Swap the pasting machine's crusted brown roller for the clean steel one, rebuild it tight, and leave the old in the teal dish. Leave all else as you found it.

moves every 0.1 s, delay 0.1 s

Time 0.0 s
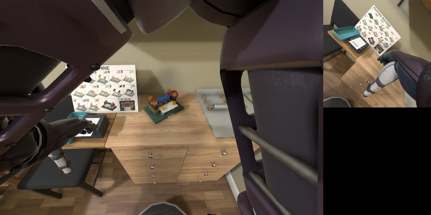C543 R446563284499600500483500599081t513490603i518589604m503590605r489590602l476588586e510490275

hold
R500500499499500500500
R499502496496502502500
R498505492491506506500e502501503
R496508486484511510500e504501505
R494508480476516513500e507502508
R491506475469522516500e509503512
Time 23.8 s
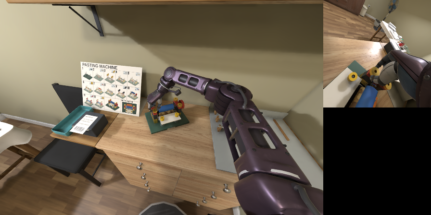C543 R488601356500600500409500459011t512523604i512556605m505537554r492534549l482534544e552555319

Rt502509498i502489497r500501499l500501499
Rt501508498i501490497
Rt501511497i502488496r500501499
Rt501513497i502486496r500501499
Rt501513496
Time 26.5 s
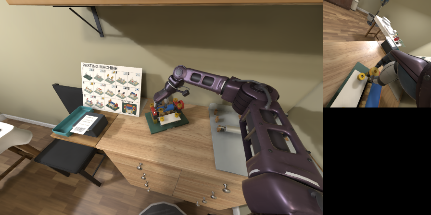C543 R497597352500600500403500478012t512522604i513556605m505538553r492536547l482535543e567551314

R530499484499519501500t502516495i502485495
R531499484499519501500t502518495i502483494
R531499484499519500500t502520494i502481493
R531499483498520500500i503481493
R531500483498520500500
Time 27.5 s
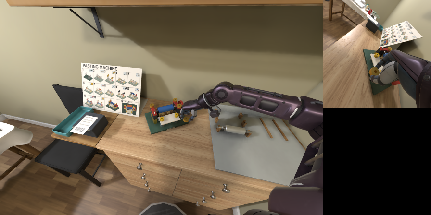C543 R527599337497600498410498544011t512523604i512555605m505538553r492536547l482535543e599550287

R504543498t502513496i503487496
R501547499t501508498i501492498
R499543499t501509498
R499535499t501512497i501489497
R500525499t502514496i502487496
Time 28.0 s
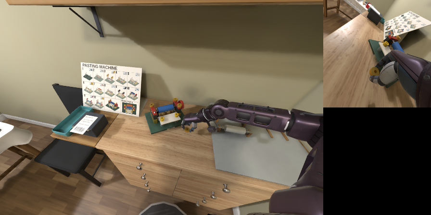C543 R530618336496600497412498547012t512522604i512556605m505538553r492536547l482535543e600556286

R499517499t502516495i503485495
R499511499t502510498i502491498
R499508500t501506499i501494499
Rt500502500i499498500
Rt500499500i499501500
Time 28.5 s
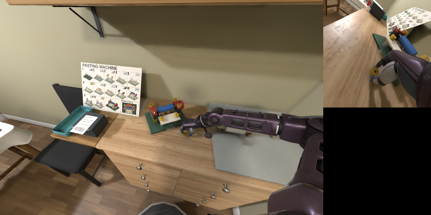C543 R530627336496600497412498547012t513522604i513556605m505538553r492536547l482535543e599559288

Rt500497500i500503500
R499500499t500495500i500504500
Rt500492500i500508500m500499504r500498502l500500501
Rt500494500i500506500m500500505r500499502l500498504
Rm500500505r500498505l500499503
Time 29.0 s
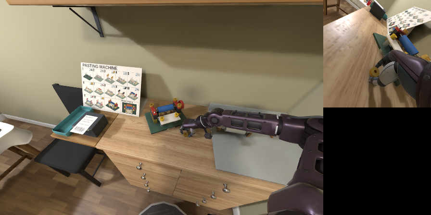C543 R530628336496600497412498547020t512517605i512562606m505537554r492536548l482535543e599559288

Rm500500505r500500504
Rm500499504r500500502l501499502
Rr500500502l501499503
Rm500500502
Rm500500501
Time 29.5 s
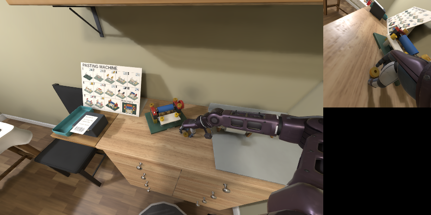C543 R530628336496600497412498547025t512513605i513565606m505536562r492534553l482532548e599559288

Rr500500502l500500501
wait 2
R499494499
R499488499
R499477499e504489496
R499467499
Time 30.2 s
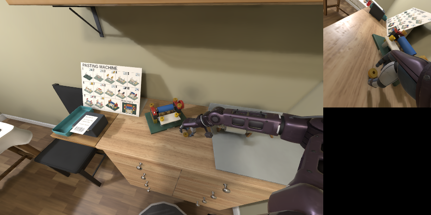C543 R530625336496600497412498547025t512513605i513565606m505537562r492534555l482532550e599558287

R499456500
R498451500
R496453501
R491460504500501500500t500502500i500498500
R483472510500507500500i500499500
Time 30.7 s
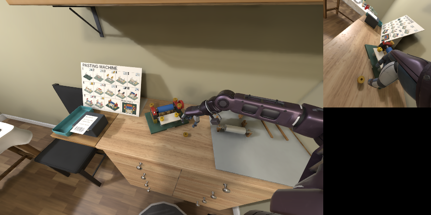C543 R529603336496600498412498547025t512513605i513565606m505537562r492534555l482532550e601552285

R476484516500514499500t500501500
R469492521500518499500
R465497523500519499500e474488530
R464499524500519499500e468487532
R463500524501519499500
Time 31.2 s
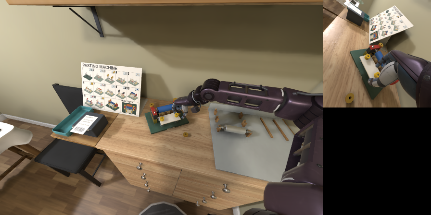C543 R516597346497600498426499568023t513514605i513564606m505537562r492534555l482532550e593547295

R463501524501519499500
R464501524501519499500
R464500524500519499500
R463500524501519499500
R463500524501519499500
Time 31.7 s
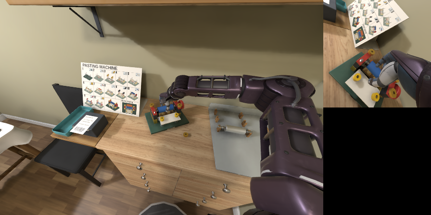C543 R499597358499600499452500588023t513514605i513564606m505537562r492534555l482532550e574543309

R465501523501519499500
R469502520500517499500e456499514
R475503516501514499500e462499510
R485509510501508499500
R494514503
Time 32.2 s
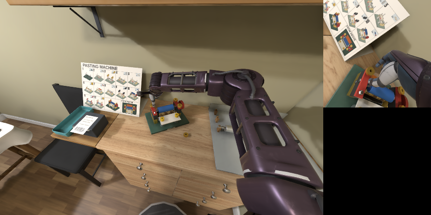C543 R484598369500600500479500598023t513514605i513564606m505537562r492534555l482532550e552543318

R499514500
R500510499
hold
R499502498
hold
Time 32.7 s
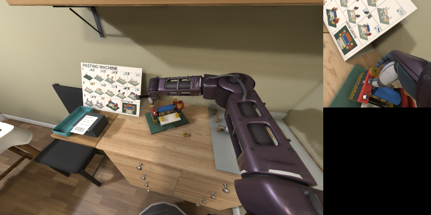C543 R483604369500600500480500598023t513514605i513564606m505537562r492534555l482532550e549546319

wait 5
R499499499t500503499i500496499
R498499500t501509498i501490498m500500498r500500499l500501499
Rt500504500i500495500m499500500r500499500l500501500
Rt500509501i500490501m500500501l500500501
Rt500501500i500499500m500500501
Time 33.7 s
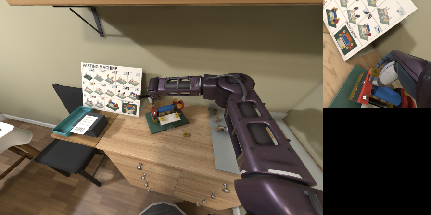C543 R483604370500600500480500598015t513520604i513557605m505536561r492534555l482533549e549546319

Rt500508498i501493497m500500498r500500499l500500499
Rt501516495i502486494r500500497l501500498
R499499499500497500500t501518494i502484494m500500497
R499498498500479500500t501520494i503482494m500500497r500500497l501500498
R499498499500460500500t501519494l500500498
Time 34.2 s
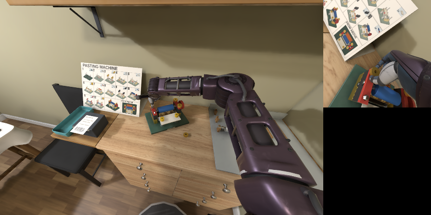C543 R483604370500600500479500598011t513522604i513555604m505536560r492533553l482533548e549546319

R500498499500451501500m500500497r500500498l500500498
R500498499501452501500r500500498l500500498
R499498499501464501500e505510499
R499498499501482501500m500500498r500500498l500501498
hold
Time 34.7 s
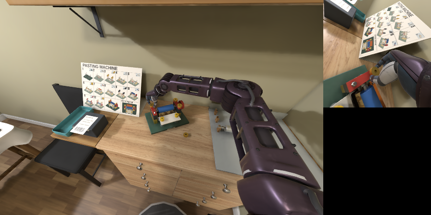C543 R483604369500600500420500560011t513523604i514555605m505537556r492533550l482533545e556551318

hold
Rm500501498r499501499l500501499
hold
hold
R500498499
Rr500501499
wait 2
Rt501513496i501487496r500501500
Rt500504499i500496499r500500501
Rt500499500i500501500r500499500
Rt500497500i501503500
